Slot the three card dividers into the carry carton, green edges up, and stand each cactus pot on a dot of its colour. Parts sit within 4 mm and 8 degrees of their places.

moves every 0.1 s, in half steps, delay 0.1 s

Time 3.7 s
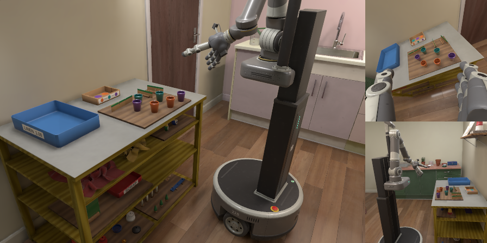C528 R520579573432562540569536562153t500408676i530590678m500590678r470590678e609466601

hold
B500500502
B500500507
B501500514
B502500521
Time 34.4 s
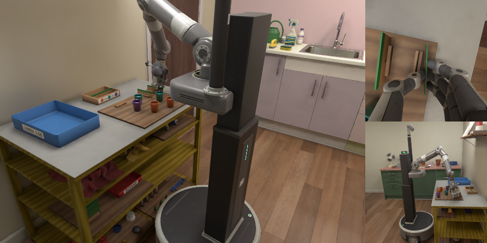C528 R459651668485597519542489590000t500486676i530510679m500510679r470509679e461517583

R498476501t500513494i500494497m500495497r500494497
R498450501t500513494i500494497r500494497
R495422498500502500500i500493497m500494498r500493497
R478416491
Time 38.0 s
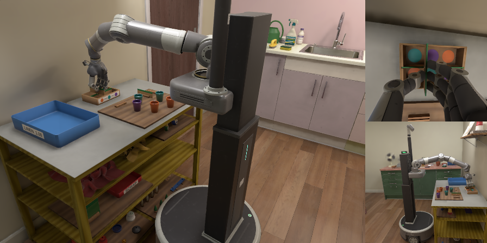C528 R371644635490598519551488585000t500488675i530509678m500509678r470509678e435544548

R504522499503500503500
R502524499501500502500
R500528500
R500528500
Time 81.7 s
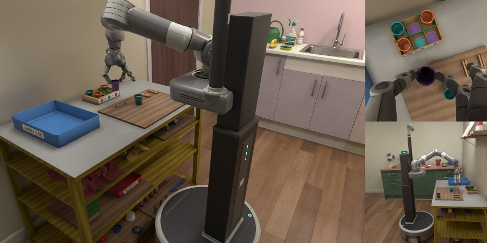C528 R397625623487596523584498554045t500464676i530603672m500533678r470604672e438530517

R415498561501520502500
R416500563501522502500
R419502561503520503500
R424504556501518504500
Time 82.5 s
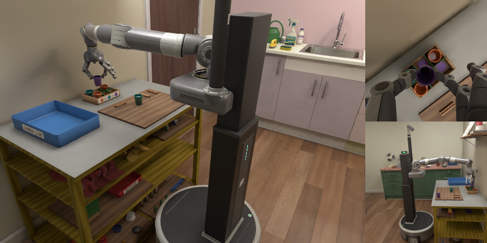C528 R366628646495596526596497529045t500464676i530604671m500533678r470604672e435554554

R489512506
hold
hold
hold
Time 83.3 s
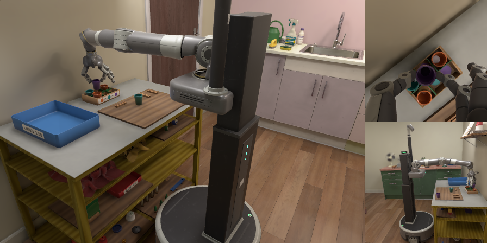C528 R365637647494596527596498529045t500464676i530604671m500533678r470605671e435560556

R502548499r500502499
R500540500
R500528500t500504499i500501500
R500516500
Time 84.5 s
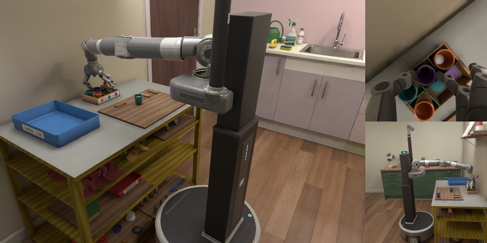C528 R365647647493596527596498530047t500464676i530607670m500533678r470606670e436565556

Rt500497500m500502500
R500494500500502500500t500496500m500503500
R500488500t500493500i500503498m500507500r500503498
R500476500t500489500i500510493m500512500r500510493
R504460501i500513490r500514490
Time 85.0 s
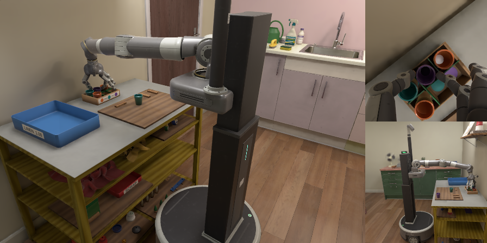C528 R365645646494596527596498529057t500459676i530609669m500538678r470608669e435563556

R518440498502502499500i500512491r500513491
R537432496503508501500i500508493r500509493
R558450491505512502500i500505496e488462428
R579478490509516501500e489480413
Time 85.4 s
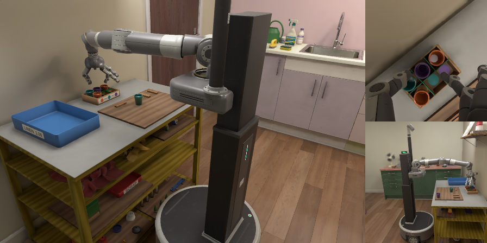C528 R370632646493596529597499525072t500451676i530622659m500546678r470623659e433554545

R593494487508520499500r500501499
R602496488510522499500i500501499r500501499
R606500489510522499500
R607500487510522499500e503502429
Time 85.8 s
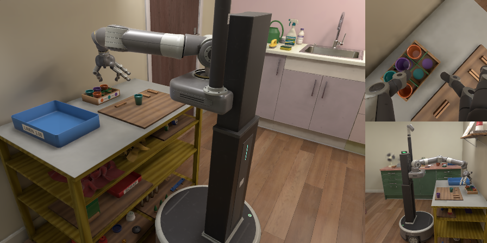C528 R392631644497593536599499511072t500451676i530624657m500546678r470624658e433550527

R607502487512522498500
R606502487512522498500
R604500488510522499500
R606500489509522497500
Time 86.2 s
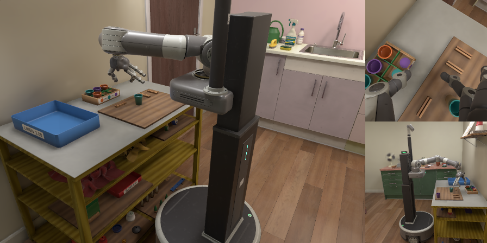C528 R415631640503590544600500494072t500451676i530625657m500547678r470624657e434551514

R606500489511522496500e507524458
R604502488511522496500e507530458
R604502488509520495500e505528466
R604500488509520495500e506522475
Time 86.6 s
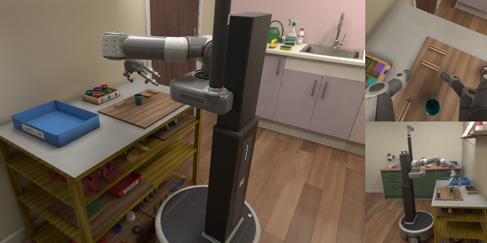C528 R439631638512586550598499478072t500451676i530625657m500547678r470624657e435556505

R604502490511522496500e506526475
R604500488511522496500e506532479
R604500488509522495500
R604502488508522493500
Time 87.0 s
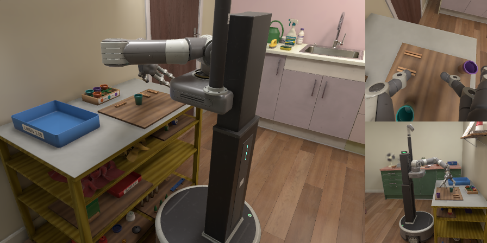C528 R463631635522581554593500463072t500451676i530625657m500547678r470624657e437561501

R604502488508522493500
R604504488509522495500
R596506490509518495500
R582510491507514496500
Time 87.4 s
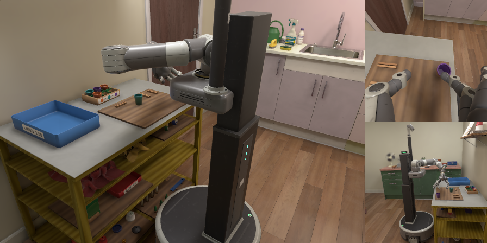C528 R486631633534577554585499448072t500451676i530625657m500547678r470624657e437568500

R559512493502510495500
R537516496501506497500
R519512500
R506506500
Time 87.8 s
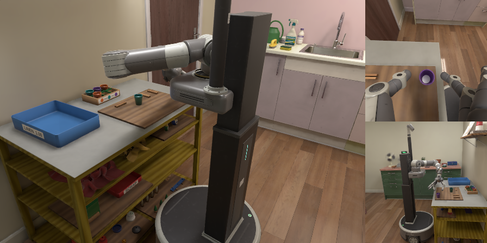C528 R498634631539575554582499443072t500451676i530625657m500547678r470624657e437571502

hold
hold
R500502500t500501500m500499500
R500512500t500509500m500491500e502518499
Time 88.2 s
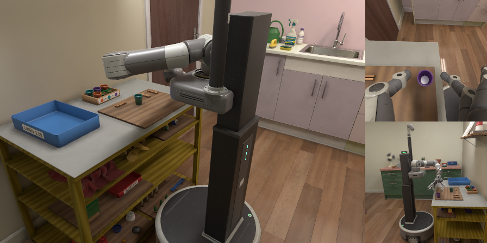C528 R498635631539574554582499443072t500451676i530625657m500546678r470624657e437572502

R501526502t500512500m500488500e503528501
R501538502t500512500m500488500
R503544501t500501500m500498500
R502536499t500504499i500497503m500493498r500498502
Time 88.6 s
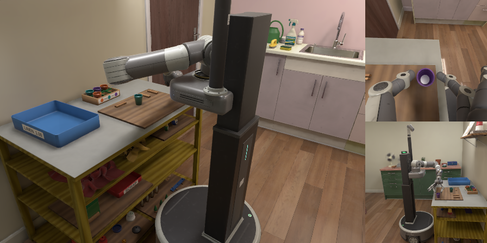C528 R498643632539574554582499442050t500462676i530625657m500535678r470624657e438578502

R500524500t500504500i500500501m500496500r500501500
R498510501500500500500t500505500m500496500
R500504500t500501500m500498500
Rt500504499i500498502m500492498r500498502
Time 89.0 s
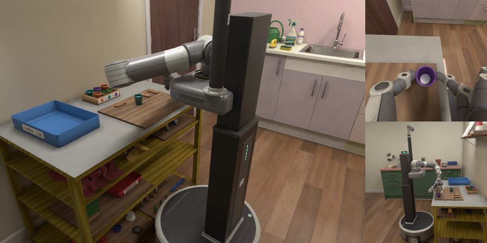C528 R498646632539574554582499442047t500463676i530624658m500534678r470624658e438581502

Rt500507498i500494505m500487496r500494505
R500498500i500490508m500488497r500490508
R500482500
R500462500t500506499i500492506m500491499r500492506
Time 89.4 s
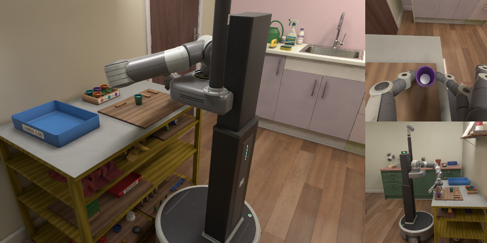C528 R498644632539574554582499442045t500464676i530615665m500532677r470615665e438579502

R498438501500498500500i500492505m500492499r500492505
R490420501500494500500t500505499i500492505m500493499r500492505
R466426505500484500500i500494504r500494504
R438444511500472500500t500504499i500495503r500495503e505462473
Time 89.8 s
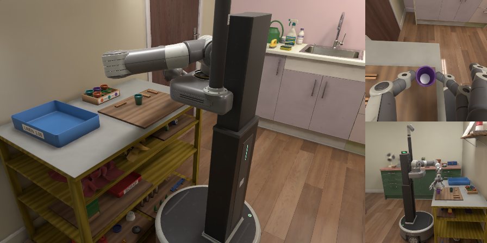C528 R495629632535575556585499448046t500464676i530607671m500532678r470607671e437567501

R420470515502466499500m500493498e508480474
R412490515502464499500i500499500r500499500e509488476
R410498516500464500500e506492485
R408500516500466500500
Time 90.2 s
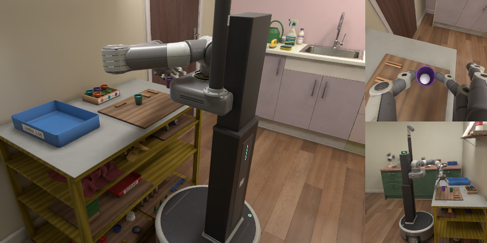C528 R475625636519574564596498473046t500463676i530604672m500532678r470604672e438563496

R410502516500466500500m500494499
R410500514501464502500
R410500516501464502500
R411500518500464500500
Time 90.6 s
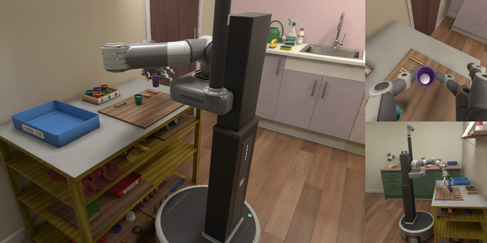C528 R455625639502574567600498499046t500463676i530604672m500532678r470604672e438562496

R409500518501464502500
R410500516501466502500
R410500516501466502500
R411500518501464502500
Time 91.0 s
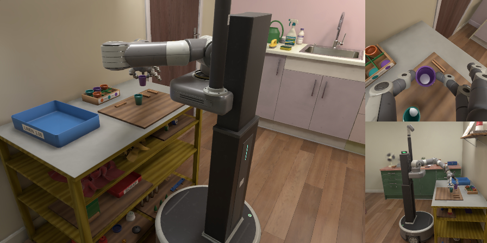C528 R434625643484574565597498526046t500463676i530604672m500532678r470604672e437561500

R411500518498464501500e490514533
R411500518498464501500
R409500518501464502500
R409500518501466502500
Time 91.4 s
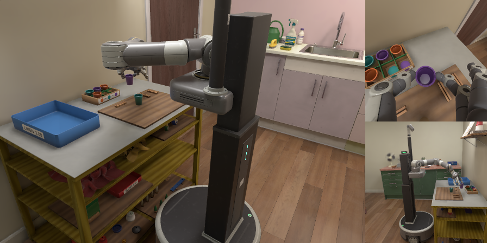C528 R413625647467575558586498552046t500463676i530604672m500532678r470604672e434563509

R411502518501466502500
R415506516499466503500
R425512515499470503500
R437516515501478502500
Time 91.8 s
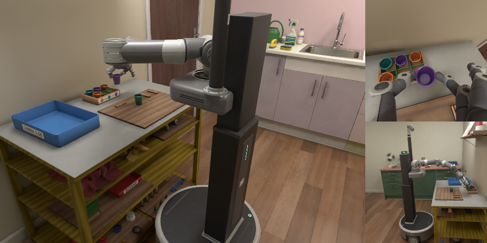C528 R393626650453575548570499571046t500463676i530604672m500532678r470604672e433562520

R461520509501488502500e498530526
R480522503
R494514500500498500500
hold
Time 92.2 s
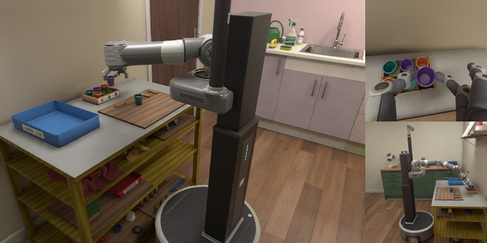C528 R387630651450574545566498575046t500463676i530604672m500532678r470604672e432566523

hold
hold
R500516500
R501534502i500501499r500501499
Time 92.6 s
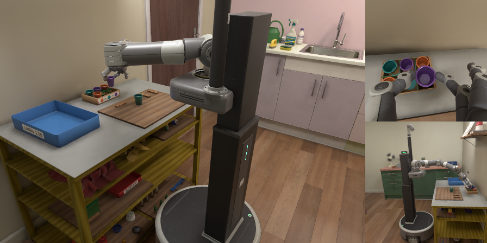C528 R387632651450575545566498576046t500463676i530604672m500532678r470604672e432567523

R501548502t500504500i500502499r500502499
R500552500
R499548498e503536503
R502540499
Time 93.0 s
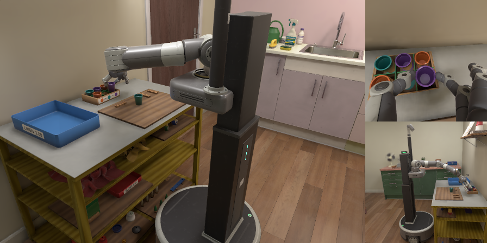C528 R387643652450575544566499576046t500463676i530606670m500532678r470606670e433573524

R500528500
R500518500
Ri500501499m500494499r500501499
hold
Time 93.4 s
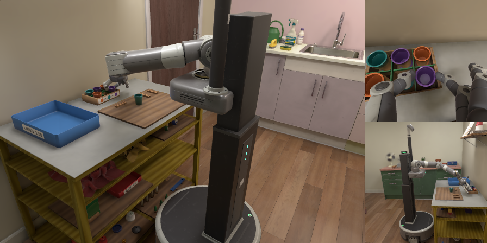C528 R387647652450574545566498575046t500463676i530606670m500532678r470606670e433576525

hold
Rt500503499m500496499
R500500500500498500500t500501500m500499500
Rt500499500i500499501m500501500r500499501
R500498500500502500500t500498500m500502500
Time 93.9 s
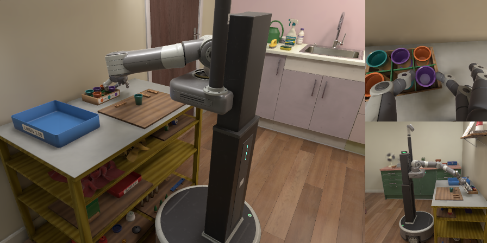C528 R387647652450574544565498576047t500463676i530607670m500533678r470607670e433576525

R500494500t500496500m500503500
R500488500t500495500m500504500
R500476500t500489500i500509494m500512500r500509494
R504460499i500513491r500513491
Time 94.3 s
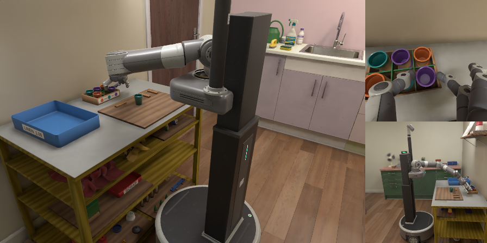C528 R387645652450574545566498575055t500459676i530607670m500537678r470607670e433574524

R514440491500502500500i500514490r500514490e497468486
R528430478497504499500i500510492r500510492e499456471
R552448459497508497500e503460453
R572474446496512495500i500502498r500503497e508474438
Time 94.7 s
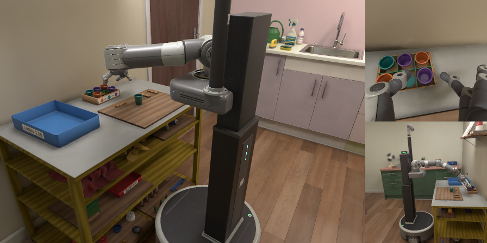C528 R392633648452575545568499574072t500451676i530622659m500546678r470622659e433566517

R581492439496512495500i500504496e512478435
R584500436494512496500e514482436
R586502435494512494500r500501499e516486435
R584500437494512494500i500503497
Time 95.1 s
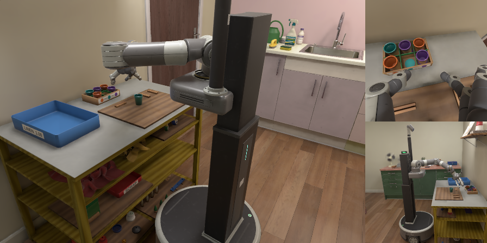C528 R410630634458578547574499567073t500451676i530621660m500546678r470624657e436562502

R584502437494512494500
R582504438494512496500
R574508443494512496500i500503497e522494448
R560512454496508495500
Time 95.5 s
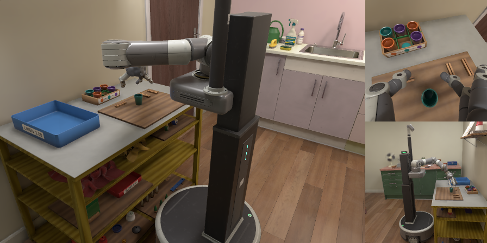C528 R428631620465580548580499560073t500451676i530620661m500546678r470625657e441559489

R541516471497504497500
R525516485i500503497
R511510494
R503504497i500503497
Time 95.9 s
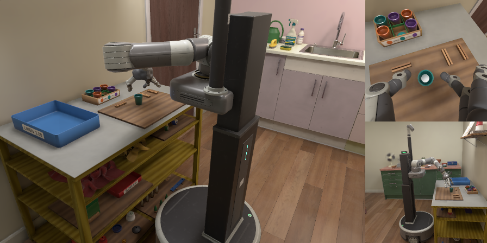C528 R436634615467582548582499558073t500451676i530618662m500546678r470625657e443560486

Ri500507494
hold
R498502501t500504500m500496500
R498514501t500512500m500488500
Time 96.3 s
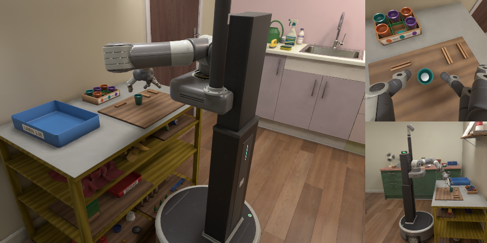C528 R437634614468582547582499558073t500451676i530623658m500546678r470625657e443560486

R501528502m500488500
R501538502t500512500m500488500
R500544500t500503499i500499500m500496499r500499501
R500536500t500506498i500497502m500491498r500496504
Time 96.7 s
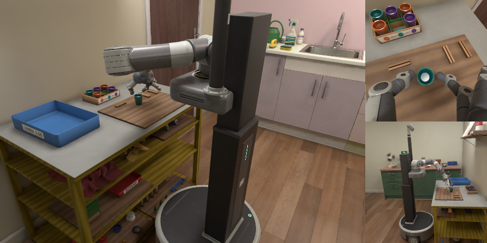C528 R436641615468582547582499558048t500463676i530625657m500533678r470625657e443566486

R500522500t500502499i500500499m500498499r500501500
R500512500t500505499i500499501m500494499r500498501
Rt500507499i500496504m500490498r500496503
Ri500494505m500488498r500493505
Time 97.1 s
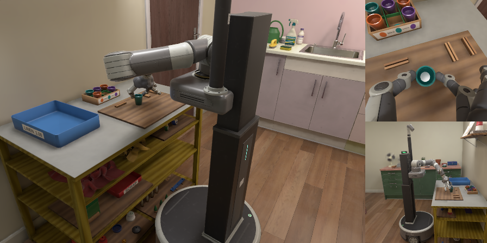C528 R436645615467582547582499558045t500464675i530623658m500532677r470621660e443568486

Rt500508499i500492506m500488498r500495504
R500498500i500492506m500487497r500497502
R500484500t500507499i500492505m500489498r500498501
R500466500t500506499i500492505m500490498r500498501e500478494
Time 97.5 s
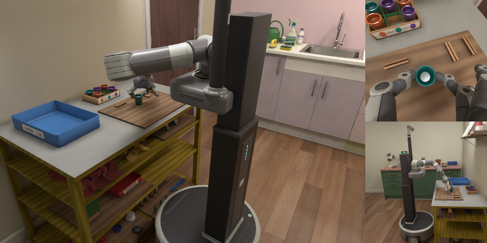C528 R436645614468582547582499558045t500464676i530614665m500532678r470610669e443567486

R498440501500502500500i500492505m500491498e501458496
R493422504500504500500t500505499i500492505m500492498
R467426514500508500500i500493504r500506496
R441442524500514500500i500495503m500493498
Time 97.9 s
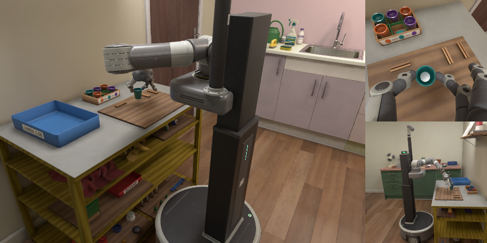C528 R435631615469582548583499556045t500464676i530604671m500532678r470604673e443556486

R418466532500516500500i500498501r500507495e494490515
R409488535500518500500i500501500r500506496e489512518
R407498538502518499500t500504499i500502499r500506496e486524526
R407498536502516499500e484526533
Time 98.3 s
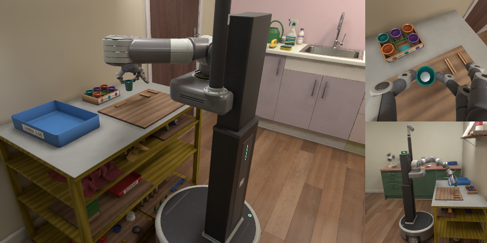C528 R417625623476582551589499545045t500464676i530602673m500532678r470608670e441556490

R407500536501516502500i500501499
R409502537501518502500i500502499m500493499r500502498
R409502537501518502500e483538548
R412506534501516502500e482542559
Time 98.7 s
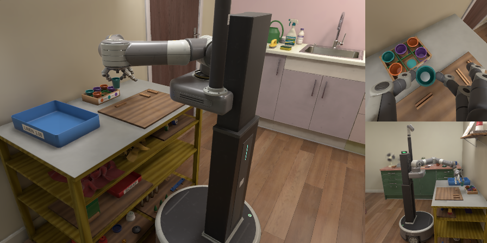C528 R396625631483582554595498532045t500464676i530604672m500532678r470611668e437562501

R423514528501512502500e485536556
R440520523501510502500
R463520515
R479516507
